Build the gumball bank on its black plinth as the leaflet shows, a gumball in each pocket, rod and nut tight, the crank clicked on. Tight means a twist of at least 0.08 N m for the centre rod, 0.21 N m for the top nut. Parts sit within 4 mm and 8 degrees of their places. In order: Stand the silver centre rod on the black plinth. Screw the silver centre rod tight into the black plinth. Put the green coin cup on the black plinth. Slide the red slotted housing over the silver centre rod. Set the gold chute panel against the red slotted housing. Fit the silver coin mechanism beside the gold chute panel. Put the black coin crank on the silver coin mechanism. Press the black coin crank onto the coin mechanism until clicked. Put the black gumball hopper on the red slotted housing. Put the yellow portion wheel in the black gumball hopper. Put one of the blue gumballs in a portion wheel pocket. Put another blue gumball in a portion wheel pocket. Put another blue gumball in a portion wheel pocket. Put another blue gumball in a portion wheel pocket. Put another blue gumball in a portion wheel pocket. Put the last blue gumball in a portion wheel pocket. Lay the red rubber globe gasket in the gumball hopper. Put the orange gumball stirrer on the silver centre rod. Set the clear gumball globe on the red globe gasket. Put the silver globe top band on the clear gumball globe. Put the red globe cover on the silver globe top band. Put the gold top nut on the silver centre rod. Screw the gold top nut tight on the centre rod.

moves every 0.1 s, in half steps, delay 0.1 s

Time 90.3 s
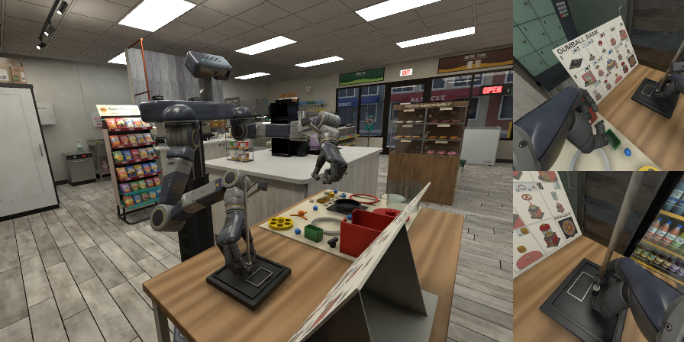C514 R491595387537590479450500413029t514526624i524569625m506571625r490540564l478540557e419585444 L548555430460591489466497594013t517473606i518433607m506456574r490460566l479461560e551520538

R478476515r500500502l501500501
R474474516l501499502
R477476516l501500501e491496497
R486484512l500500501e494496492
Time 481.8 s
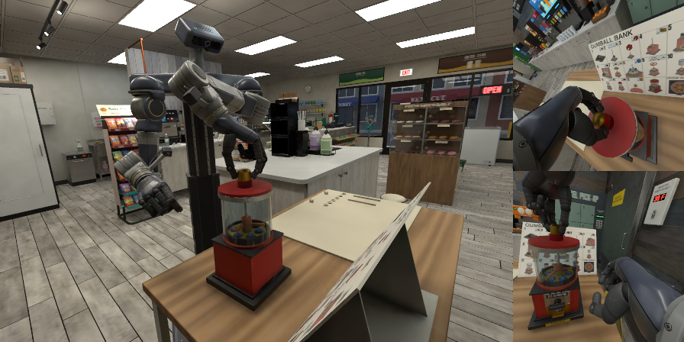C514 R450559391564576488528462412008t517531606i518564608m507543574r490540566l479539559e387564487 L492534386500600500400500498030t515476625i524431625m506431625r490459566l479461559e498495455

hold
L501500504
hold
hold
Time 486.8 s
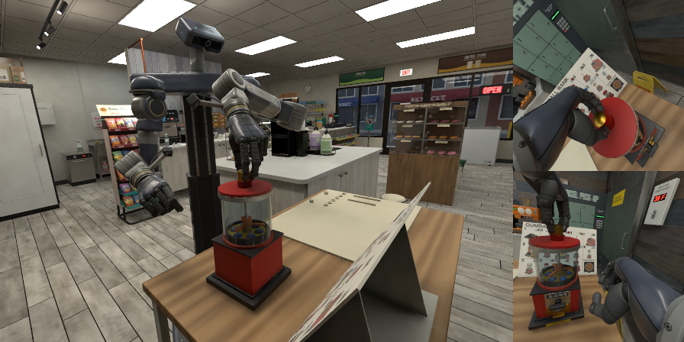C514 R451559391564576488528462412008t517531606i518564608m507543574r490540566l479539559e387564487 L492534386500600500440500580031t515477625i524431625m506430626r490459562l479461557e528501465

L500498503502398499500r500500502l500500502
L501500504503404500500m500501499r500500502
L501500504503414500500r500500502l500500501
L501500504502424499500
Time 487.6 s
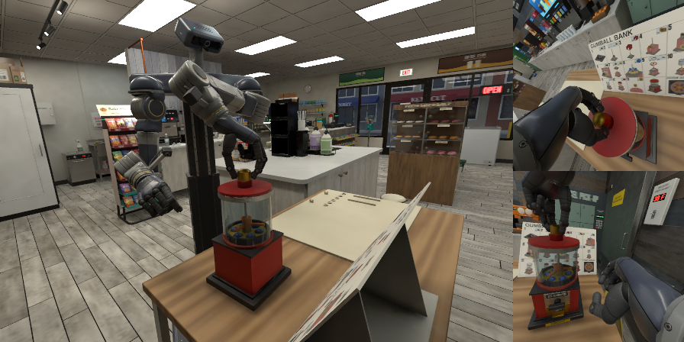C514 R450559391564576488528462412008t517531606i518564608m507543574r490540566l479539559e387564487 L492534386499600500400499498031t515476624i524431625m506431625r490459565l479461559e499494455

hold
Lt500498500
Lt500501500i500505500m500504500r500500501l500500501
L500498503500502497500
L500500503500504497500i500505500m500504500
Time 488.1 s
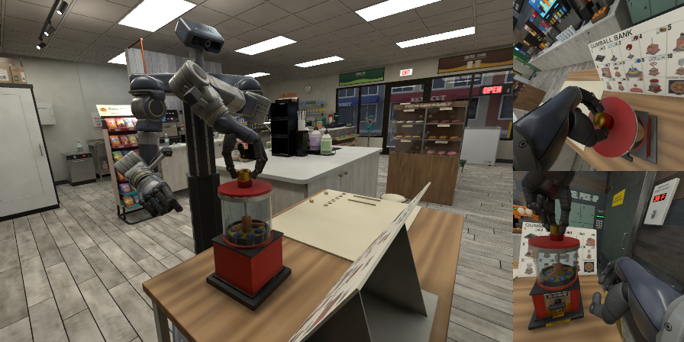C514 R450559391564576488528462412008t517531606i518564608m507543574r490540566l479539559e387564487 L492534386500600500400500499029t515477624i524434625m506433625r490460566l478461559e499494455

L500500503500504500500i500505500m500504500
L500500503498506501500t500499500i499501500m501500500e509492498
L500498503498510501500t500493499i499503499m500502499r500500499l501500499e517496501
L498498504500516500500t501488498i499505498m500504498r500500497l501500497
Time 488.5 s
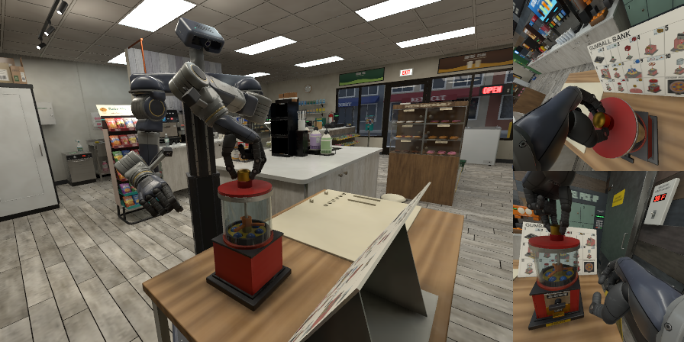C514 R451559391564576488528462412008t517531606i518564608m507543574r490540566l479539559e387564487 L492534386501600500400501503027t515478624i524436626m507435625r490459566l478461560e501494455

L500498503500530500500t501486497i499507497m499506497
L500498503500546500500i499508498m500506498r500500497l501500497
L500498503500560500500t501487497i499509498m500507498r500500497l501499497
L500498503500576500500
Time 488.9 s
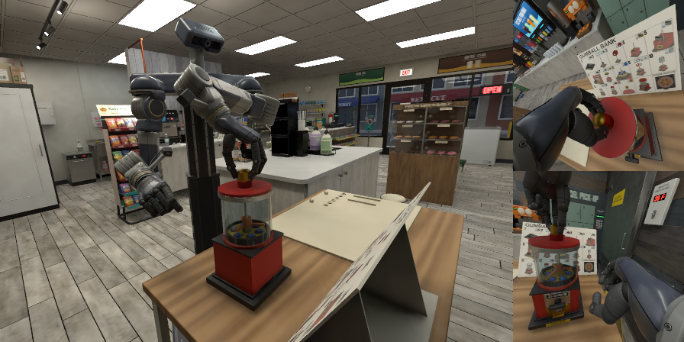C514 R450559391564576488528462412008t517531606i518564608m507543574r490540566l479539559e387564487 L491534386501600500405501530024t515475624i524436625m506436625r490460562l479461556e512498458

L500498503498590501500r500500497l500500498e591516533
L497498503500600503500l500500498
L498498504501604502500r500499497l500500498
L498498504500604500500e571520547
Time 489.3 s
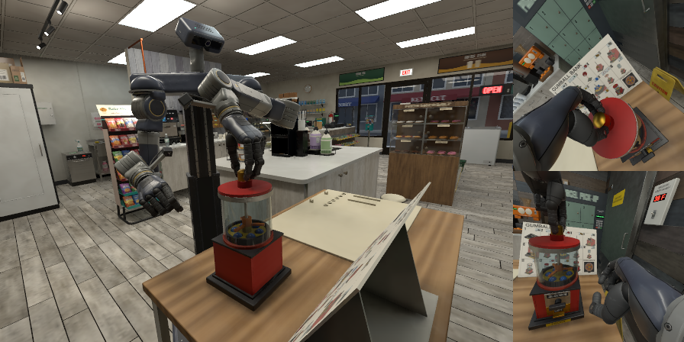C514 R451559391564576488528462412008t517531606i518564608m507543574r490540566l479539559e387564487 L491534386500600500447500585024t515475624i524436626m506436625r490460559l479460553e531502467

L497498505498602501500
L497498505498600501500t500487497r499499498l500499499e541512533
L497498505498596501500
L500498506501592502500
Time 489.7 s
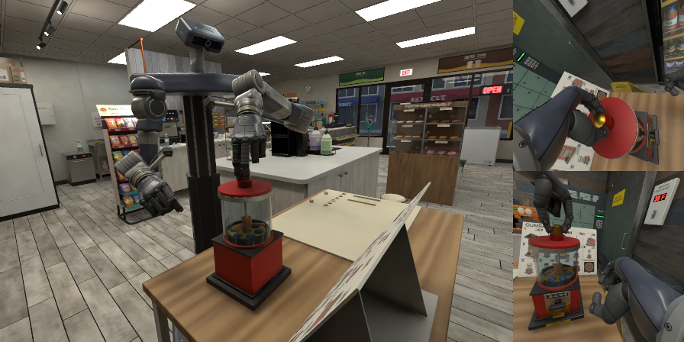C514 R451559391564576488528462412008t517531606i518564608m507543574r490540566l479539559e387564487 L491534386501600499522500598024t515475624i524436626m506436625r490458557l479460552e540505474

L500498506501592502500r500499499l500499499e485500489
L500498506500592500500
L500496506498588501500
L500498506501580502500
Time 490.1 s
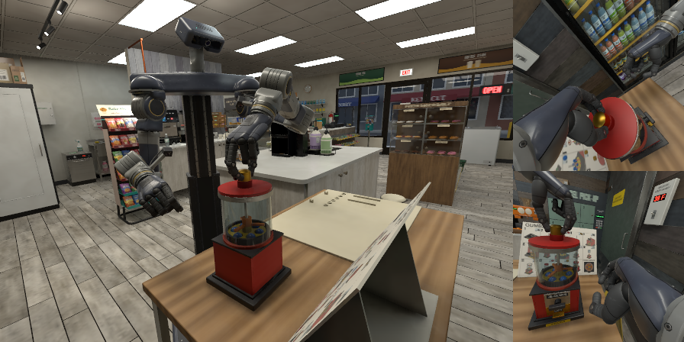C514 R450559391564576488528462412008t517531606i518564608m507543574r490540566l479539559e387564487 L491534386500600499579500561024t515475624i524436626m506436625r490457556l478458551e535504470

L501498504500576500500
L500496506500554500500
L500496506500522500500
hold
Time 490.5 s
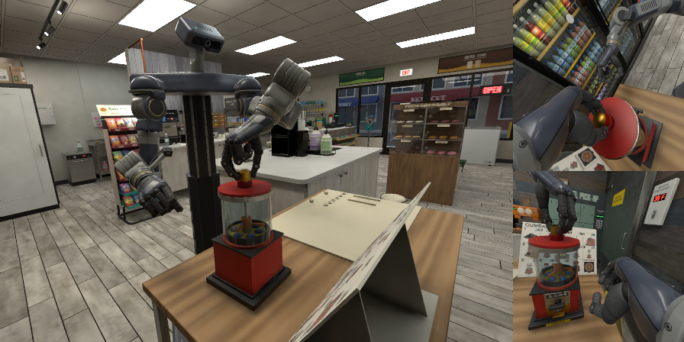C514 R450559391564576488528462412008t517531606i518564608m507543574r490540566l479539559e387564487 L491534386499600500598501519024t515475624i524436626m506436625r490457556l478458551e525498463

hold
hold
hold
L500498506500498500500t500492498i499506498m500504498
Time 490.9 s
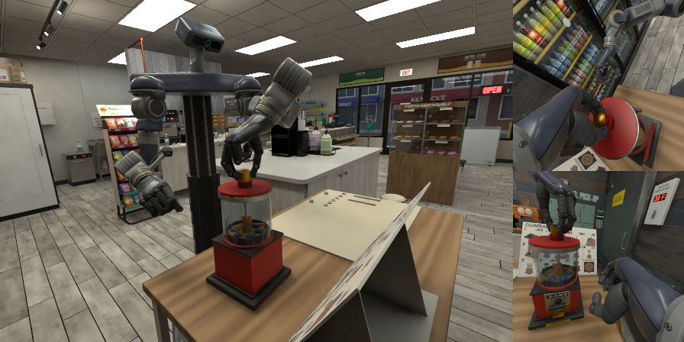C514 R450559391564576488528462412008t517531606i518564608m507543574r490540566l479539559e387564487 L491534386499600500598501519024t515475624i524436626m506436625r490457556l478458551e525498463

L500498506500496500500t500498500i500501500m500501500
L500498506500494500500t500501500i500499500m500499500
L501498504500488500500t500502500i500497500m500497500
L501498504500468500500i500497500e535516523
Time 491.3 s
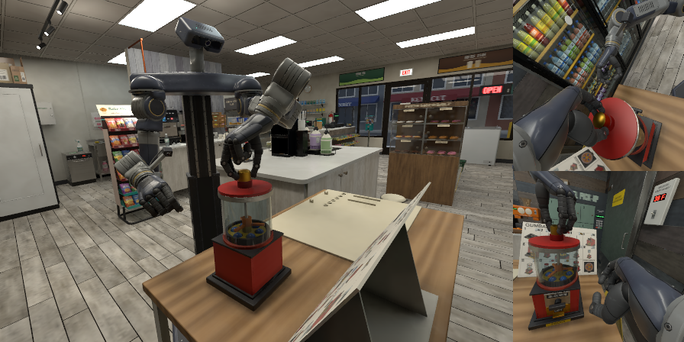C514 R451559391564576488528462412008t517531606i518564608m507543574r490540566l479539559e387564487 L491534386499600500597501525028t514477624i524435626m506434625r490457556l478458551e526499464

L501498504500446500500
L501498504500432500500
L500500503500424500500t501499500i500497500m500498500r500501502l500501501
L498500501500422500500t501498500m500498500
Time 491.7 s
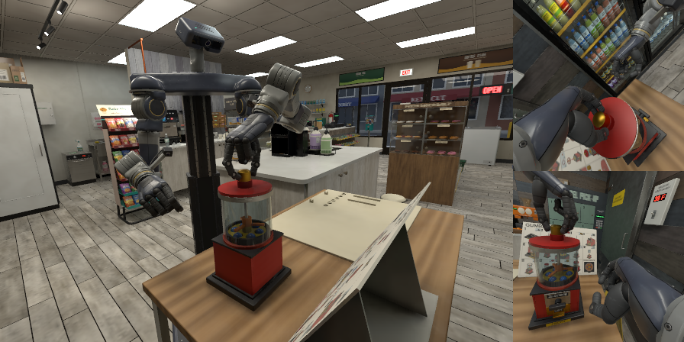C514 R451559391564576488528462412008t517531606i518564608m507543574r490540566l479539559e387564487 L491534386500600500574500567031t515478624i524432626m506432625r490458556l478459551e537505472

L498498501500424500500t500498500l500500501e525494518
L498498501500424500500t500499500r500500502l501500501
L498498501498428501500r500501504l500500501
L498498501498454501500r500501504l500500502
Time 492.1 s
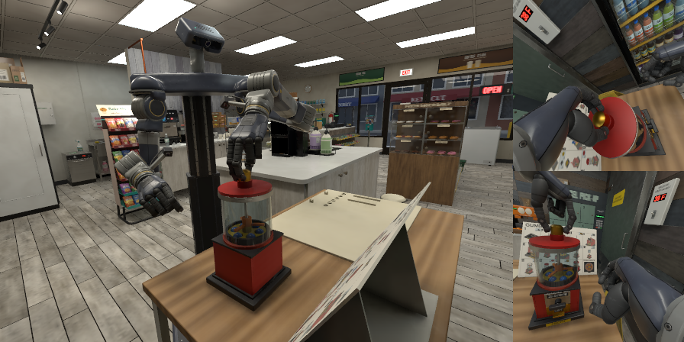C514 R451559391564576488528462412008t517531606i518564608m507543574r490540566l479539559e387564487 L491534386500600499526501597031t515476624i524430626m506431625r490459559l478459552e541503474

Lr500500502
Lr500500501
Lr500500501l500500502
Lt500496500i500506499m500504500r500501505l501502506
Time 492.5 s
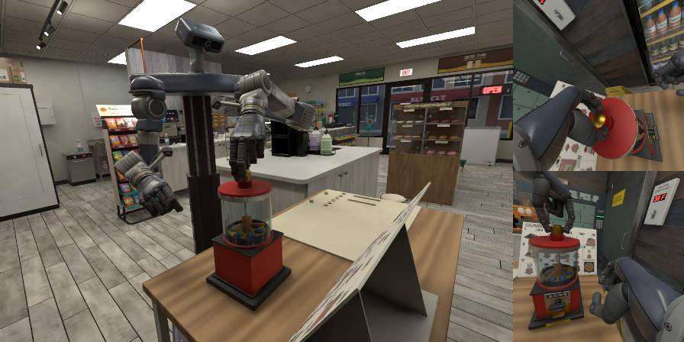C514 R451559391564576488528462412008t517531606i518564608m507543574r490540566l479539559e387564487 L491534386500600499519501598031t515476624i524430626m506431625r490459562l478459554e541503474

Li500507499m500505500
L501500504503504500500t500501500m500505500r500500503
Lm500500499
L501500502500504500500t500494499i499502500m500503499r500500499l500500499
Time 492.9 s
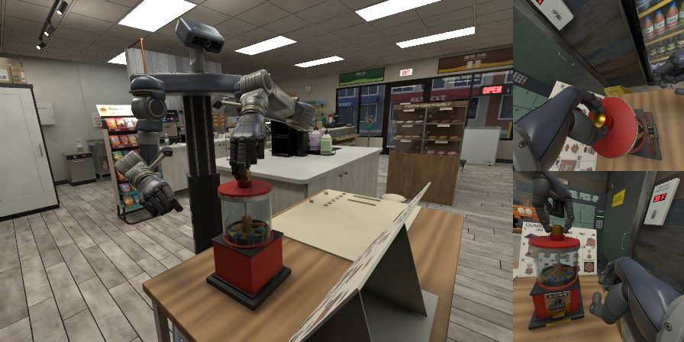C514 R450559391564576488528462412008t517531606i518564608m507543574r490540566l479539559e387564487 L491534386500600500521500598027t515476624i524435625m506434626r490460566l479461560e541503474

L501498504500508500500t501488498i499504499m500505498r500500497l501500497
L501498504500514500500t501484496i499506498m500507497
L501498504500528500500t501486497i499507498r500500497l501499497
L500498503500542500500t500486497i499508498m499508498r500500497
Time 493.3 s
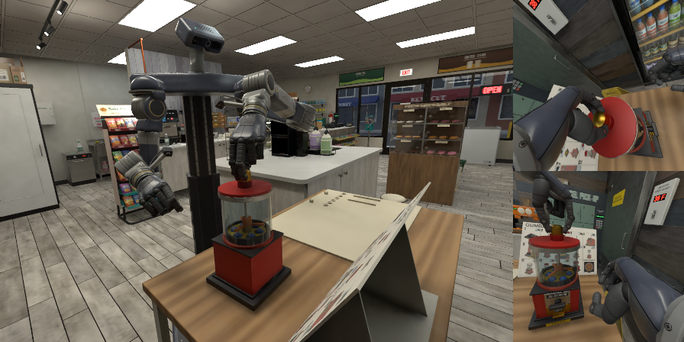C514 R451559391564576488528462412008t517531606i518564608m507543574r490540566l479539559e387564487 L491534386500600501533499594023t516473624i524435625m507434625r490460563l479461557e541504474

L500498503500558500500r500500497l500500498
L500498506500572500500r500500497l500500498e483498486
L501498504498578501500t499487496r500500497l500500498
L501498504498580501500
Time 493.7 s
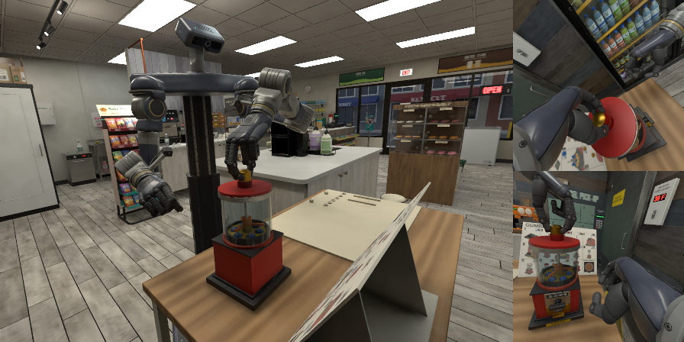C514 R451559391564576488528462412008t517531606i518564608m507543574r490540566l479539559e387564487 L491534386500600501575499566023t516473624i524436625m505435626r490460560l479460554e537504471

L501500504499580498500t498487496r500499497l500499498
L501500504499576498500
L500498506500550500500
L500498506500520500500
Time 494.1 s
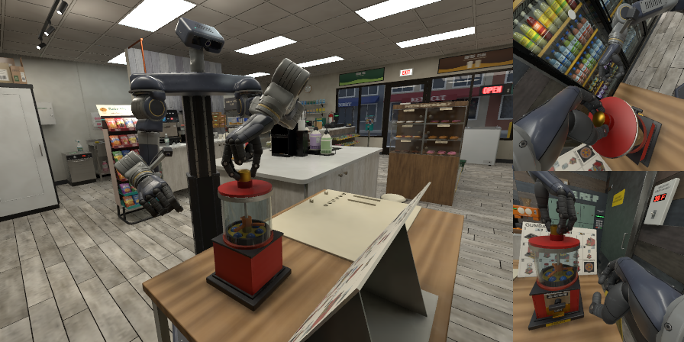C514 R450559391564576488528462412008t517531606i518564608m507543574r490540566l479539559e387564487 L491534386500600500598500521023t516473624i524436625m505435625r490459557l478459552e525498463

L501498504m501507497r499499499l500499499
hold
Lt497488497i499506498m501506497
L501498504499498498500t499495499i499502499m500503499
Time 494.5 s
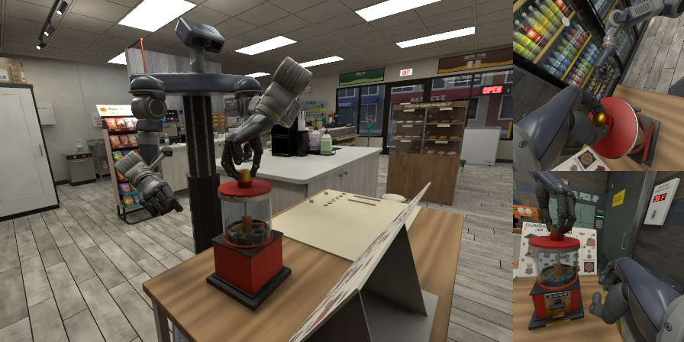C514 R451559391564576488528462412008t517531606i518564608m507543574r490540566l479539559e387564487 L491534386500600500598500519023t516473624i524436625m506435625r490458556l478458551e525497462

L501498504500496500500t500501500i500499500m499500500r501501501l500501501
L501498504500494500500t500502500i500498500m499498500
L501498504500490500500t500503500i500497500m500497500
L501500504500472500500i500498500m500498500e528514515
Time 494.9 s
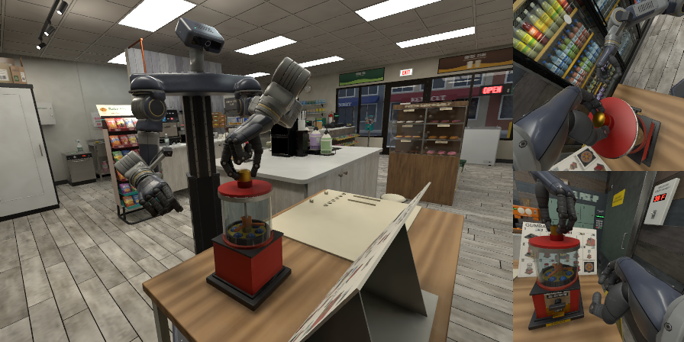C514 R450559391564576488528462412008t517531606i518564608m507543574r490540566l479539559e387564487 L491534386501600500597499524028t516476624i524434625m505432625r491459557l478459552e526498463

L500500503500450500500t500501500
L500498503500430500500t500499500i500498500m500499500r500501502l501501502
L500498503500416500500e552518540
L500498503500410500500
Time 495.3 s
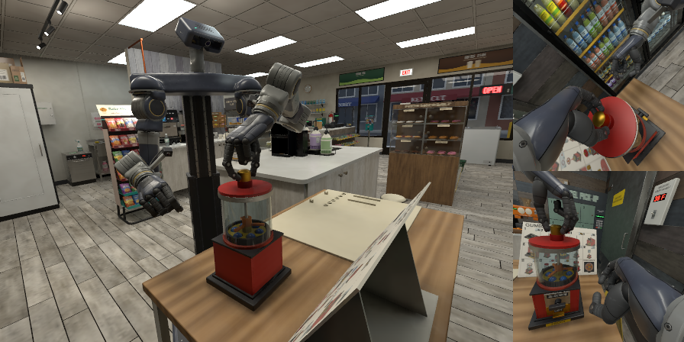C514 R451559391564576488528462412008t517531606i518564608m507543574r490540566l479539559e387564487 L492534386501600501573499568030t516476624i524431625m505431626r491460559l479460553e537503471

L497500503500408500500t499500500r500500502l500500502e511528517
L497500503498406501500r499499503l500500503e479554500
L497498500498402501500r499499503l500500502
L500498500500400500500r500500502l500500502
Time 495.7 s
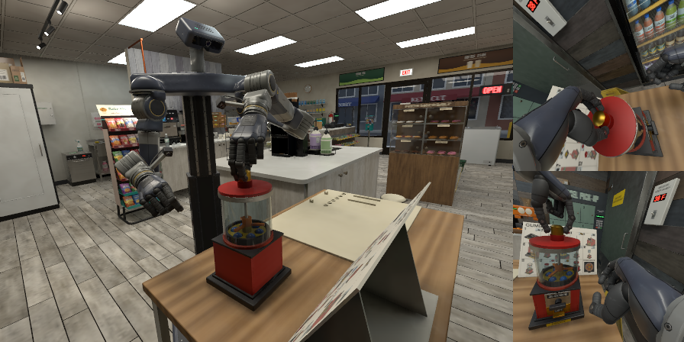C514 R451559391564576488528462412008t517531606i518564608m507543574r490540566l479539559e387564487 L491534386500600500510500599030t516476624i524431625m506430626r490460562l478460556e537510473

L501500502502396499500r500500502
L501500502502404499500r500500502
L498498501502442499500l501500501
L500498503502480499500
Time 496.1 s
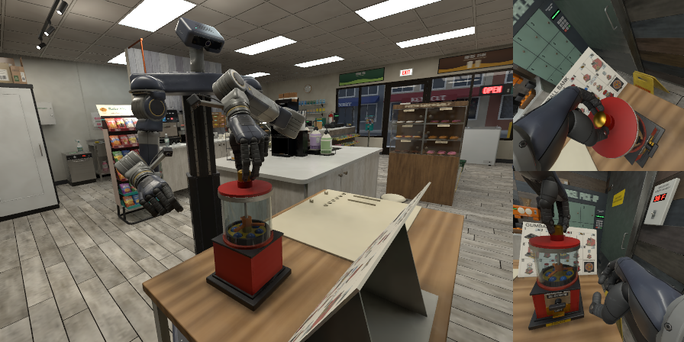C514 R450559391564576488528462412008t517531606i518564608m507543574r490540566l479539559e387564487 L491534386500600500450500586031t515476624i524431625m506430626r490460564l478460557e527508466

L501500504
hold
hold
hold
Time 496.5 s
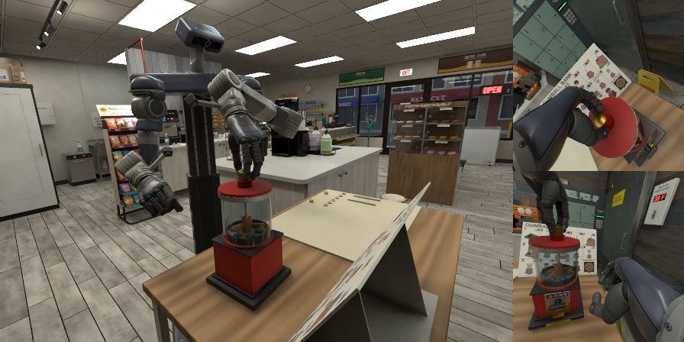C514 R451559391564576488528462412008t517531606i518564608m507543574r490540566l479539559e387564487 L492534386500600500448500586031t515476624i524431625m506430626r490460564l479460558e527507466

hold
L500500503m501500500
Lr500500501l500501501
hold
Lr500500501l500500501
Lt500499500m500501500r500500501l500500501
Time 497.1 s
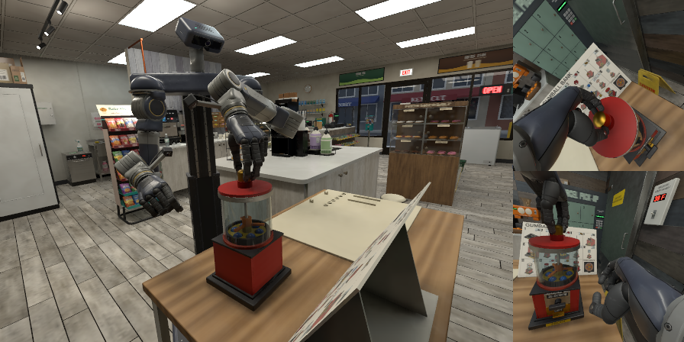C514 R451559391564576488528462412008t517531606i518564608m507543574r490540566l479539559e387564487 L492534386500600500448500586031t515476624i524431625m506430626r490460565l479461559e527508466

L500498503500502500500t500495500i499505500m500506500
L498498501498504501500
L498498501498504501500t499500500i500505500m500506500
L500498503500504500500t500492498i500502499m500503498
L500498503500504500500t502480494i499507497m499508496r500500497l500499498
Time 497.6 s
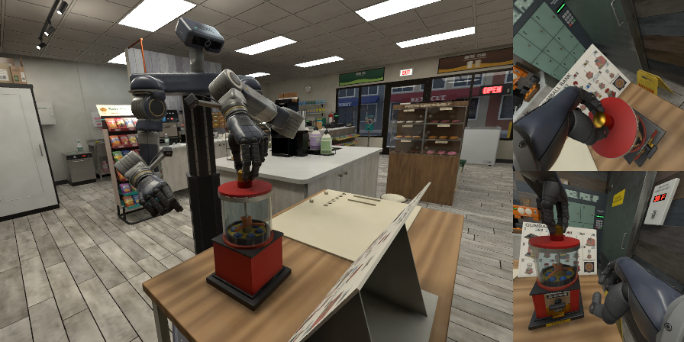C514 R451559391564576488528462412008t517531606i518564608m507543574r490540566l479539559e387564487 L492534386500600500450500587027t515476625i524434626m506435626r490460566l479461560e528508466

L498498504500506500500t503469489i498513496m499513494l501500497
Lt503468488i498514496m499514494r500500497l501499497
L500496503500504500500m500515494r500500497l501499498
L500496500500514500500r500500497l500500498
